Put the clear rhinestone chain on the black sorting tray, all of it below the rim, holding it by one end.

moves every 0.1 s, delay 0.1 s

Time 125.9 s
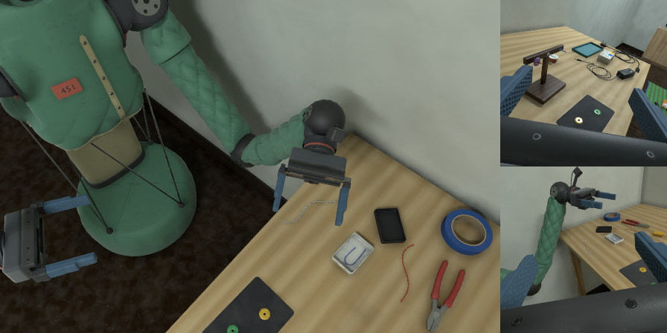C559 R431655315594509532533490406110e303749301 L526668324476512404403496524110e496766430

R500499502 L500499502
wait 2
Re500500503 Le497498501
L500499501
Re498499507 Le495496503
Re498499508 Le494496504
Re497497510 Le493494505
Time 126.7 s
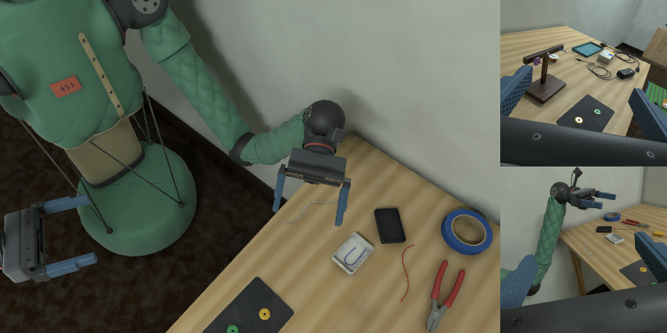C559 R431655315594509532533490406110e302748302 L526668324476512404403496524110e495765431

Re496498510 Le492495506
R500499501e496496511 Le492493506
Re495496512 Le491493506
Re495495513 Le491492507
R500500502e495494514 Le490491507
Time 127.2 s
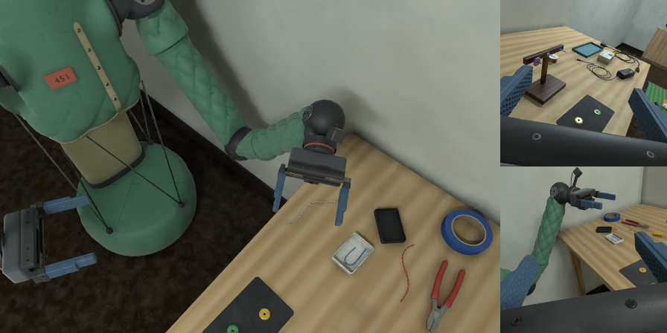C559 R431655315594509532533490406110e299746308 L526668324476512404403496524110e492762434

Re494492515 Le490490508
Re494492515 Le489489509
Re494491516 Le489488509
Re494490516 Le489488509
Re494490516 Le489487508
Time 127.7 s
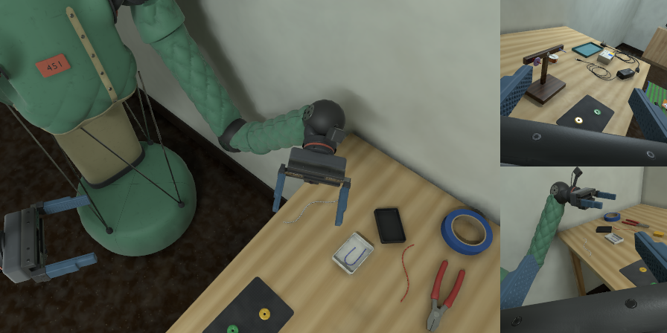C559 R431656315594509532533490406110e294740317 L526668324476512404403496524110e485756440

Re495489515 Le489487508
Re495489515 Le489487508
Re495489515 Le490486508
Re496488515 Le490486508
Re496487515 Le490485507
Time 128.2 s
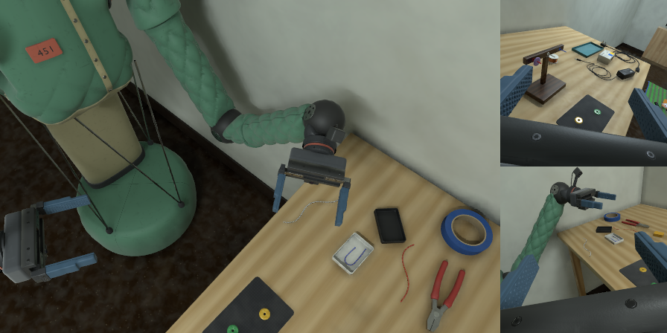C559 R431656315594509532533490406110e291736324 L526668324476512404403496524110e481750444

Re496487515 Le490485507
Re496487514 Le490485507
Re496487514 Le491485507
Re497487513 Le491485506
Re497486513 Le491484506
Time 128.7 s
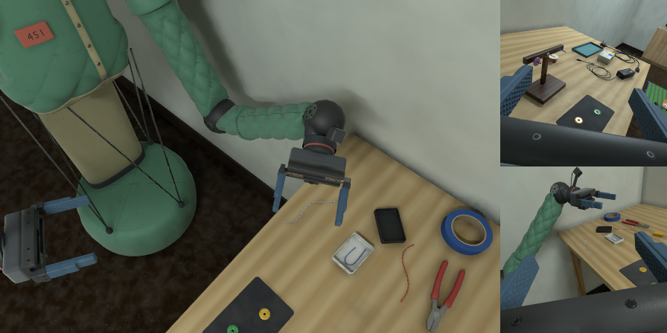C559 R431656315594509532533490406110e287729332 L526668324476512404403496524110e476743449

Re498486513 Le491484506
R500498502e498486513 Le491484506
Re498486513 Le492483505
Re498485512 Le492483505
Re499487510 Le493485504
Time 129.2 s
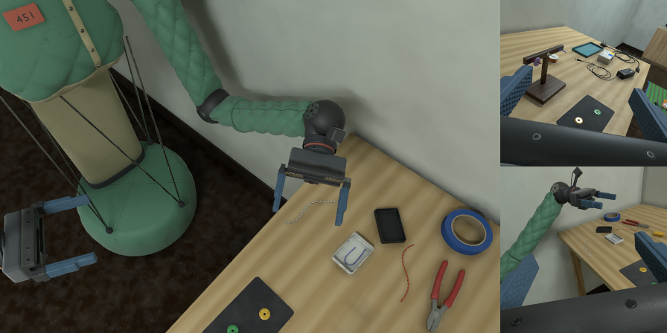C559 R431655315594509532533490406110e285722340 L526668324476512404403496524110e471735453

R500498501e500489507 Le495488502
Re501492505 Le497490501
Re502493504 L500498501e498491500
Le498492500
R500498502 L500498502
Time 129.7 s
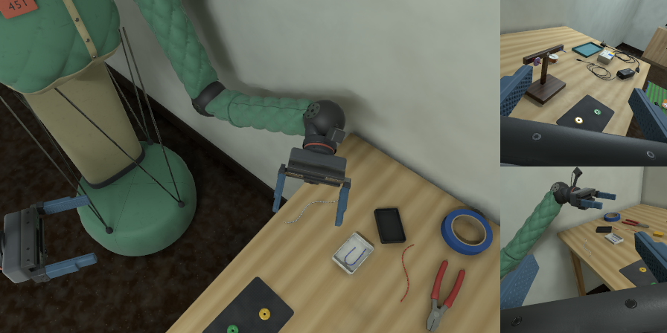C559 R431655315594509532533490406110e283716345 L526668324476512404403496524110e468729455

hold
hold
hold
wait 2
L502502503501500499500e500497498
L508511505505499498500e500497499
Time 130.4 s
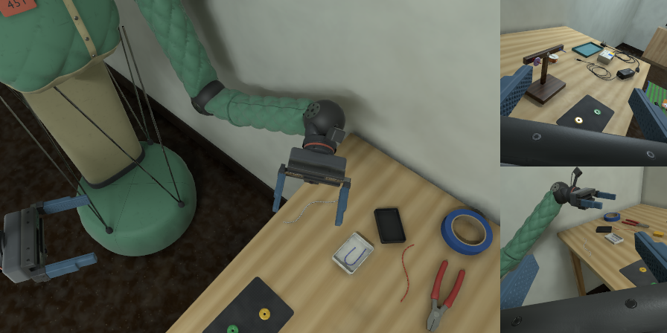C559 R431655315594509532533490406110e283716346 L526668324476513404403496524110e467729455

L515523508510497496500e500498499
L522535513515495495500e501499498
L528545519519494494500e501500498
L534553527524493494500e501499498
L537558535527492495500e502499499
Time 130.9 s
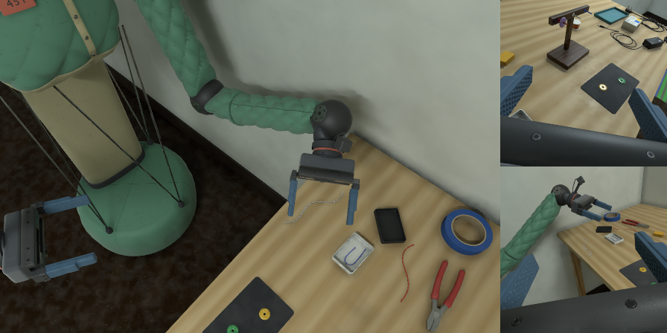C559 R431655315594509532533490406110e283715346 L537686330485537408401500516110e466728456

L537556541528491497500e502499499
L535555547528491498500e502499499
L532549550528491499500e502499498
L526541548525491500500e502499498
L520533544522492501500e502499498
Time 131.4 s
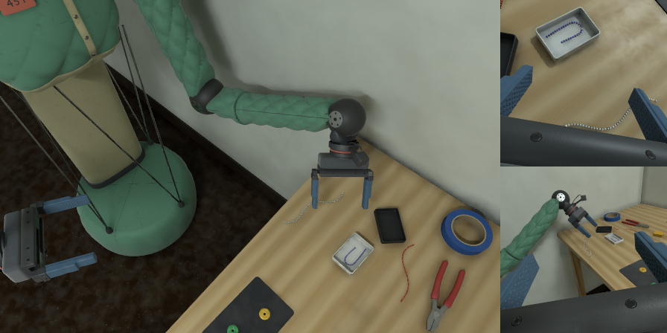C559 R431655315594509532533490406110e283715346 L555714352500576435400500501110e466728457

L514523535517494501500e502499499
L509514525511495500500e503499499
L504506513506498500500e503499498
Le503498497
hold
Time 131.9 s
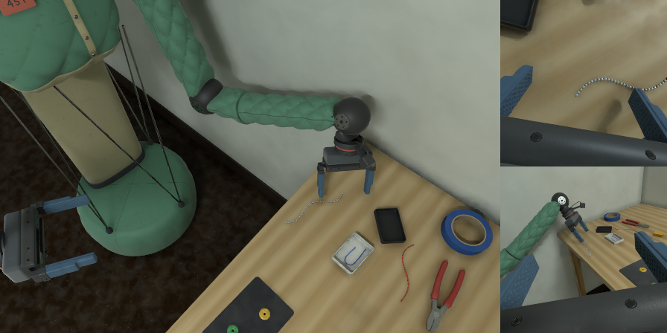C559 R431655315594509532533490406110e283715346 L560724365503588453400500493110e466729457

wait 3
L500498501
L500497502
hold
hold
L500499501500499500460
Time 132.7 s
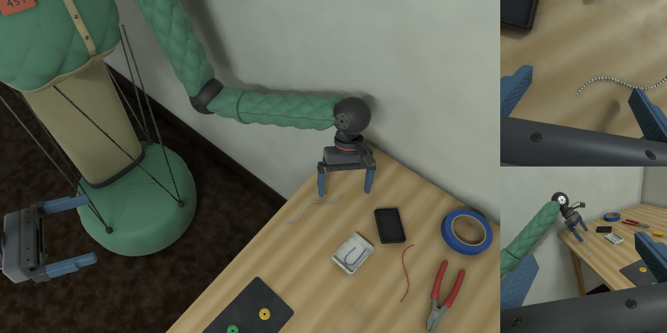C559 R431655315594509532533490406110e283715346 L560723365503588453400500493110e466729457

L500499501500499500460
L500499501499500500460
L500498501499500500460
L500499502500500500460
L500499502500500500463
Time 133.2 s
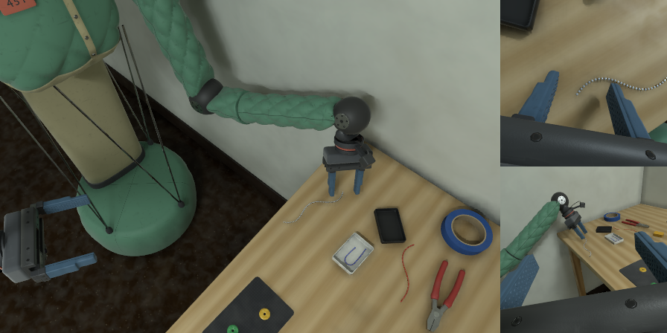C559 R431655315594509532533490406110e283715346 L560723365504588453400500492045e465729457

hold
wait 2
L500500501
L501502500
L501504500
L500504500
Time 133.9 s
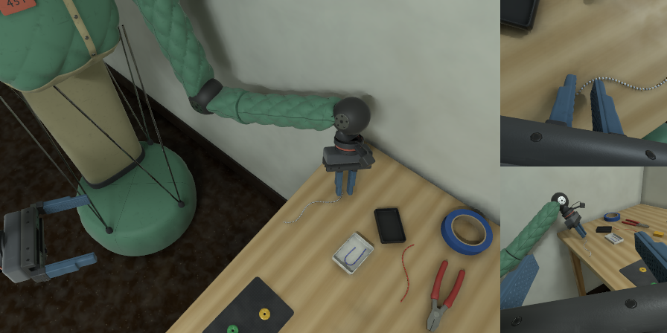C559 R431655315594509532533490406110e283715346 L560724365504588453400500492019e465729457

L500505501
L500505501
L500505502
L500504501
L500499501
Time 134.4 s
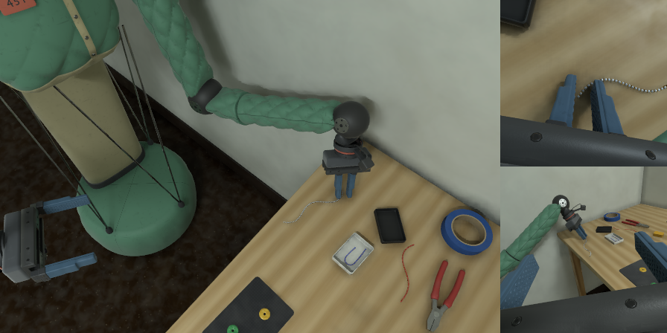C559 R431655315594509532533490406110e283715346 L561727364504588453400500492019e464729457

hold
hold
hold
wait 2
L500499501500500500488
hold
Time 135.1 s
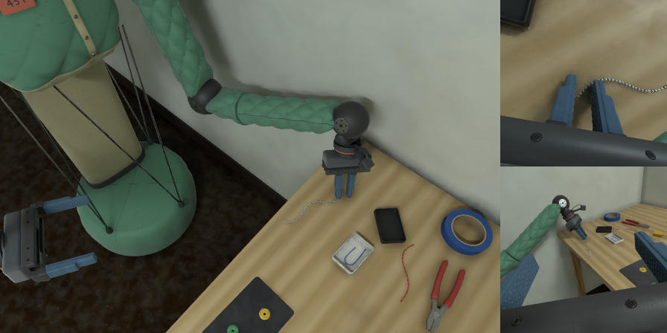C559 R431655315594509532533490406110e283715346 L561727364504588453400500492018e464729457

hold
L500499502499500500497
hold
L500499501500500500506
L500499501
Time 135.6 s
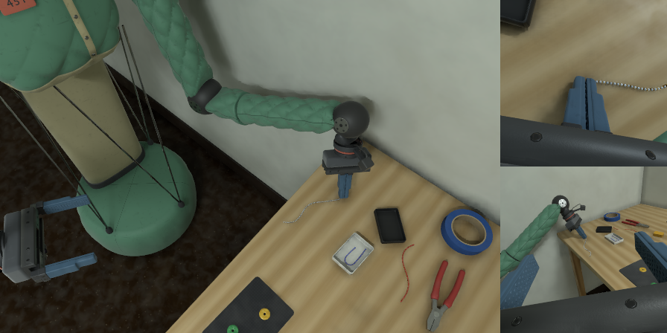C559 R431655315594509532533490406110e283715346 L561727364504588453400500492000e464729457

hold
L500499501500500500497
hold
hold
L500499501499500500505
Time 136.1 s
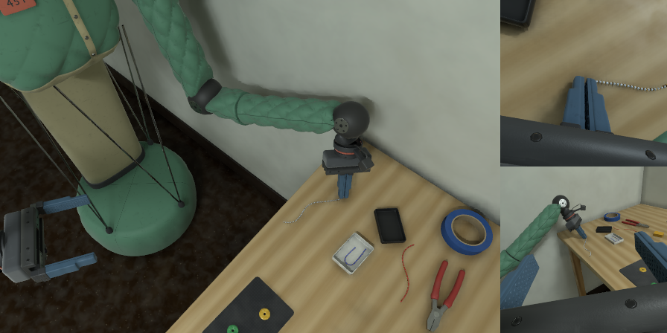C559 R431655315594509532533490406110e283715346 L561727364504588453400500492000e464729457

hold
L500501501
hold
hold
L500495501500499500500
L500488501
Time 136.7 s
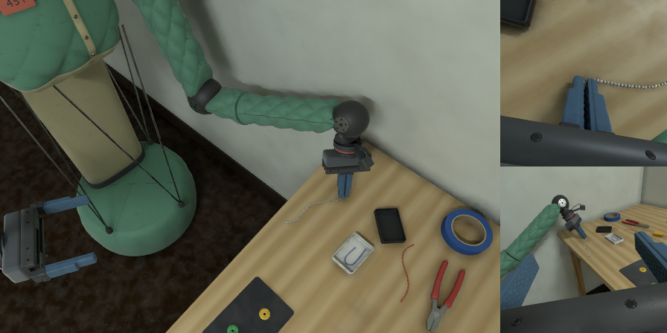C559 R431655315594509532533490406110e283715346 L561726365504588452400500492003e464729457

L500475501500498500500
L500463501500497500500
L501452501499495500500e514491484
L501447501499495500500e517489482
L502445500500494500500e520486478
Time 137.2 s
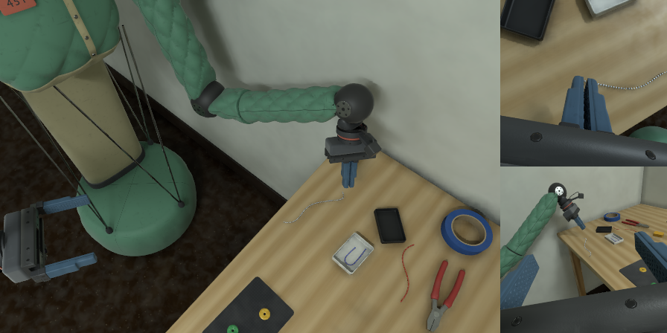C559 R431655315594509532533490406110e283715346 L561707365507588452401500485003e469726451

L504443497500494500500e522483474
L509444492499493500500e526480470
L514444488499493500500e529476468
L520451483500493500500e530473468
L525458479499493500500e529471469
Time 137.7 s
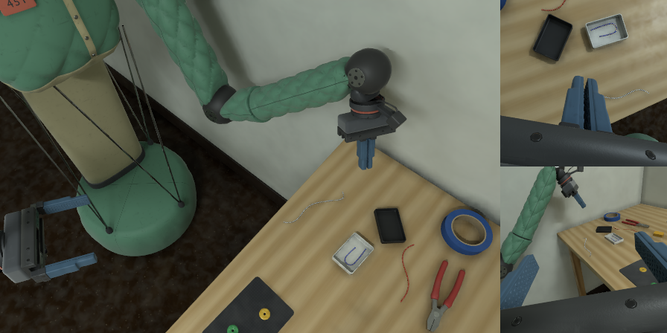C559 R431655315594509532533490406110e283715346 L567679359513587453404500473003e482715436

L529473475499493500500
L532484472499493500500
L532492472500494499500
L529497475499495499500e515481484
L523499481499495499500e512485489
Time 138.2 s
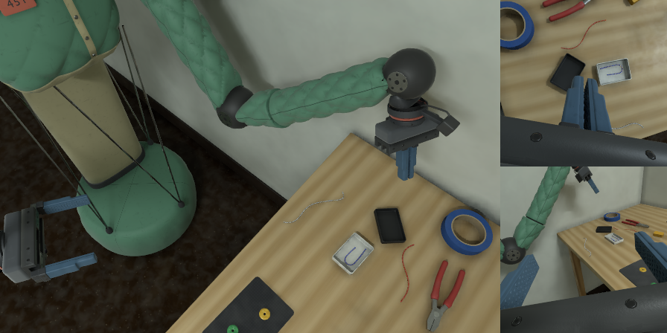C559 R431655315594509532533490406110e283715346 L581671346518587454407500464003e490705425

L518499486499496499500e509488491
L512499490499497499500
L507499494499498500500
hold
hold
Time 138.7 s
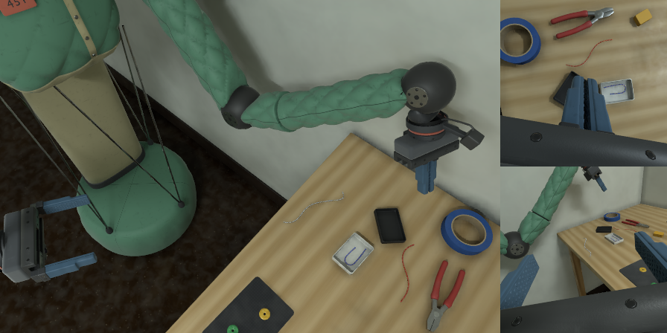C559 R431655315594509532533490406110e283715347 L588671339520587454409500458003e494700421

hold
L501499502
L500500503500500500514
L494504507500501500500
L487510514500502500500
L480519522501504500500
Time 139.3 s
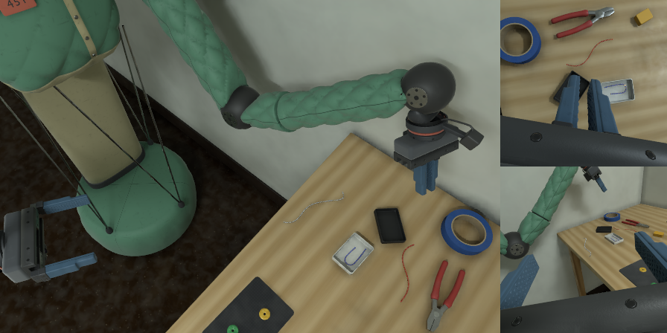C559 R431655315594509532533490406110e283715346 L587672340520587454409500459017e493701422

L474527528501505500500e481527525
L471535531501507500500e477530531
L472539531501508501500e475529532
L473542529501508501500e474526532
L475545526501508501500e474525532
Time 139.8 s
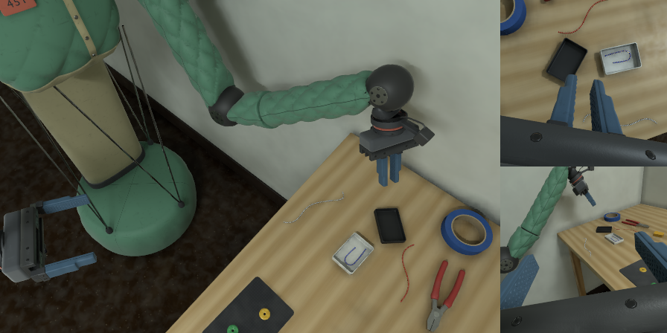C559 R431655315594509532533490406110e283715346 L574687353516587454405501468017e482715435

L477547523501508501500e474522531
L479549521501508501500e475520530
L484549515501507500500e478516526
L489544509500505500500e483512519
L494534504
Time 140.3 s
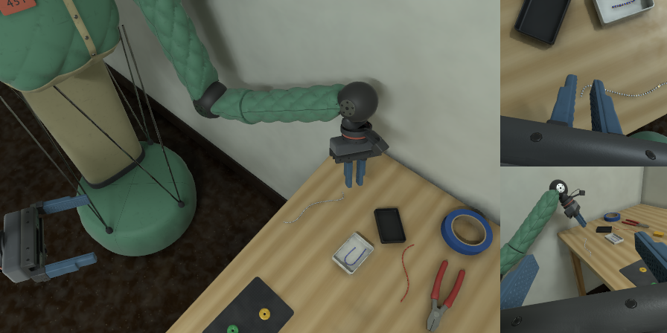C559 R431655315594509532533490406110e283715346 L563712364509588454402500481017e468726452

L498520500
L500509499
hold
hold
hold
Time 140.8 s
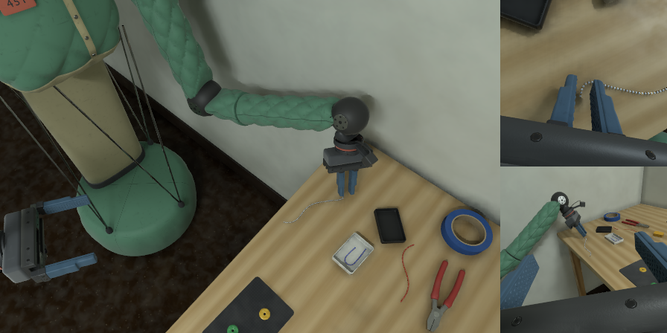C559 R431655315594509532533490406110e283715346 L562723364508588454401500483017e464729455

L500500501500500500495
L500502501
L500504501
L500504501
L499504501
L499505501
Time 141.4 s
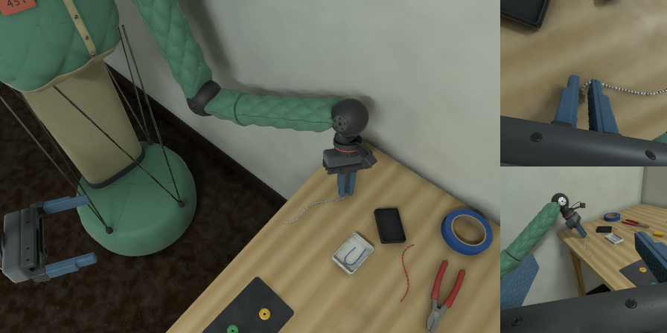C559 R431655315594509532533490406110e283715346 L562724364508588454401500483012e464729455

L500505501
L500505501
L500504502
L500503502
L500499501
